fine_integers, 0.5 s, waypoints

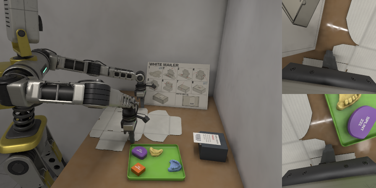R 480 -121 13, 6 -3 -100, -37 -93 1, 0. L 617 225 15, 7 -2 -100, -37 -93 -1, 0. Base. Camera 336 -946 641, 21 89 -41, 97 -23 -1
48029,-12137,1273,30635,-5802,1089,0,61663,22522,1476,30804,-5831,1083,0,0,0,0

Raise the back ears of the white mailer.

48349,-11293,3919,30713,-5816,1096,0,61618,22179,1444,30723,-5849,1066,0,0,-4,-2
